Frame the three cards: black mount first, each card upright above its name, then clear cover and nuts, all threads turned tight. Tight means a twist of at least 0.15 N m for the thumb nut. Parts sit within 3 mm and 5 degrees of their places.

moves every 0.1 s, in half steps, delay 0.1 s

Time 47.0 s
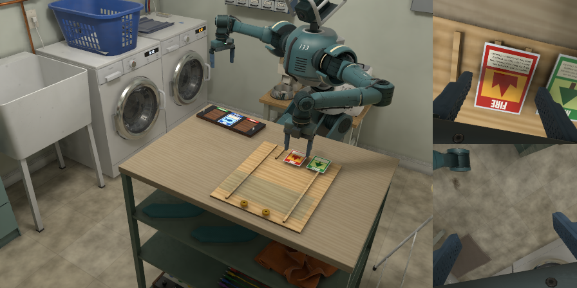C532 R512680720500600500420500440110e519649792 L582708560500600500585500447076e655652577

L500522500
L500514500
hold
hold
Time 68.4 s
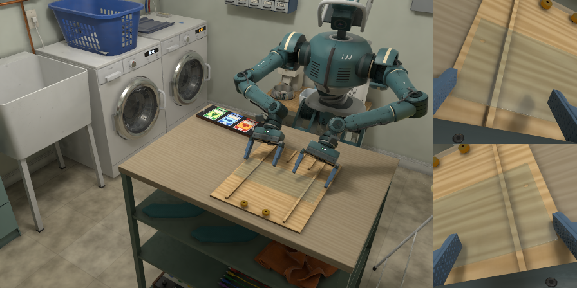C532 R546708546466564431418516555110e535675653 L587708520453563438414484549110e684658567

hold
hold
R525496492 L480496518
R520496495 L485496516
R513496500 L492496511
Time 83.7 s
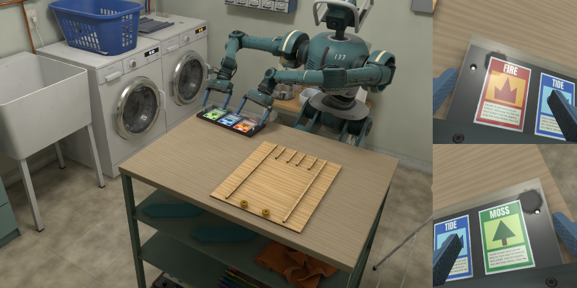C532 R501705650469573440421516560110e530660758 L538704620452573452420485558110e615645595

R523504481499494488500 L486498515511504502500
R523502481497494490500 L486498515
hold
L486496518
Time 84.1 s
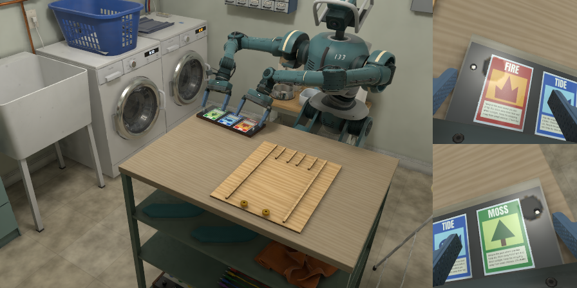C532 R501706650471577443422516560110e529661756 L538705620454577455419485557110e615646595

hold
hold
R524500482490494497500 L487498517503506510500
R523502483489494498500 L486500518501506512500
R524506485490494497500 L486502518503504510500
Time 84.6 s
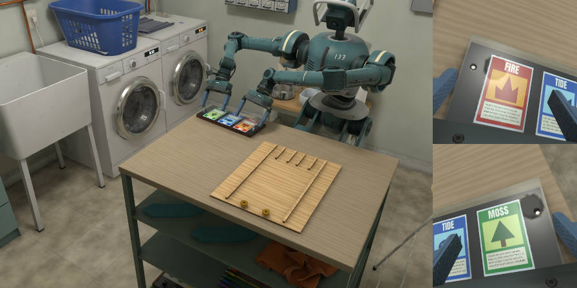C532 R501706650470575442421515560110e529661756 L538706620453575454420485557110e615646595

R523508483 L487504517
R524508482 L487504517
R524510482 L487504517
R524510482 L487506517
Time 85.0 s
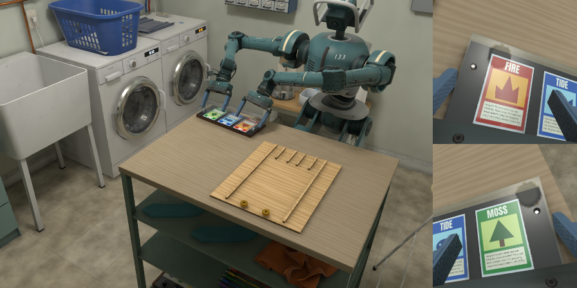C532 R501707650469574441421515560110e530660757 L538707620452574453420485557110e615647595

R523506483 L487504519
hold
hold
hold
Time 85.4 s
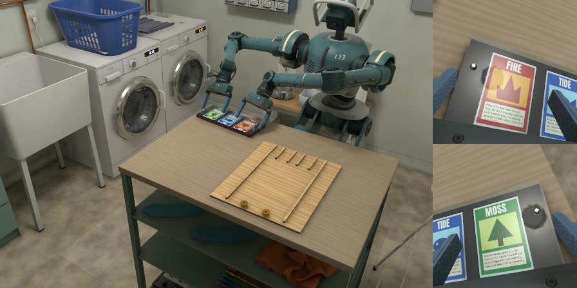C532 R501708650470575441421515560110e530661757 L538708620452574453419485557110e615647595

R523502483 L489500518
R523506483 L489504518
R523508483 L489506518
R521508482 L489508518
R521506482
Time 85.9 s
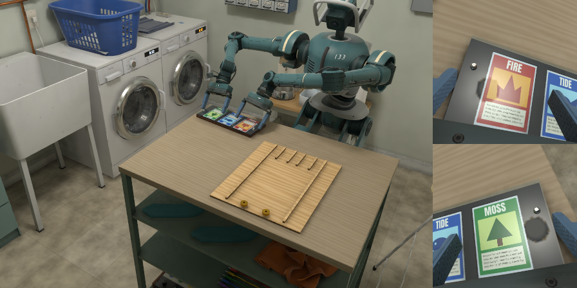C532 R501709650470574441421515559110e530661757 L538708620452574453420485557110e615648595

R523508483 L487510517
R518508487 L492510513
R513508491 L497508510
R506508495 L504510505
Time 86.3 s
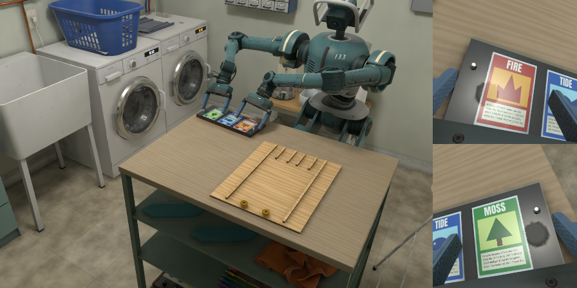C532 R501709650469574440421515559110e530661757 L538708620452574452420485558110e615648595

R500508500 L509510498
R494508505 L512510493
R489510508 L513512491
R489500508 L510502490
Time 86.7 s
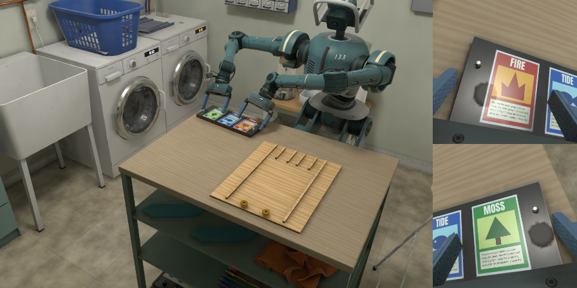C532 R500710650472574439420517558110e530661758 L539709620450574455421482559110e617648592

R492498509 L510498493
L506500495
R498500501 L502500499
hold
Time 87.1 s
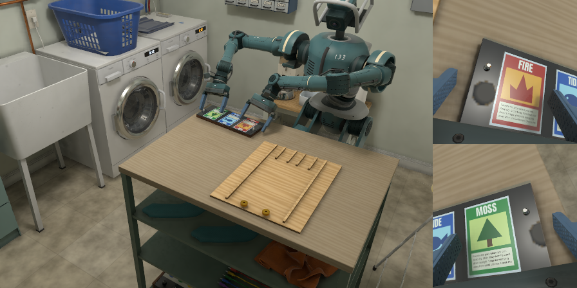C532 R498710652473574438420519557110e531660759 L541710618449574456421481559110e618648590

hold
R500486500 L500488500
R494468502500502500500 L500474500e503478500
R476452508502506499500 L500454500
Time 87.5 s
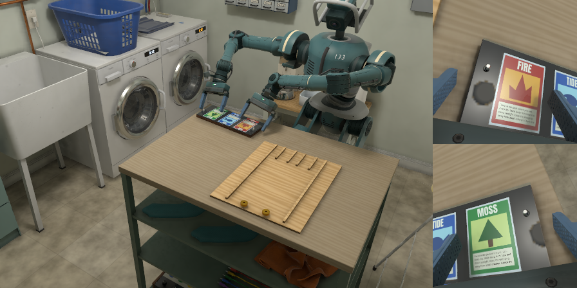C532 R498708652473574438420519557110e531660759 L541708618449574456421481559110e618648590

R453446517504512499460 L500442500
R423458527508522501460 L499442498
R400478533511528502460 L499448498
R387492538510532503465 L500462500
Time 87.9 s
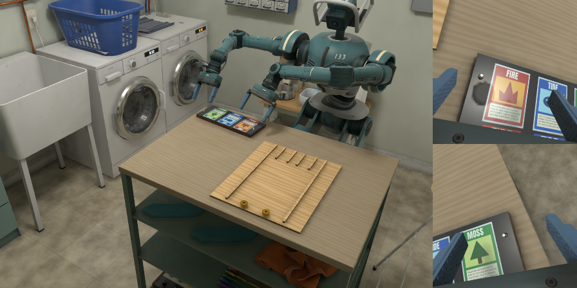C532 R485699656466576445428516567091e530659758 L541696618449574456421481559110e620641590

R384500541509534506500 L500476500
R383502544508534507500 L500488500
R380500543509534508500
R382500542507534510500e478504457
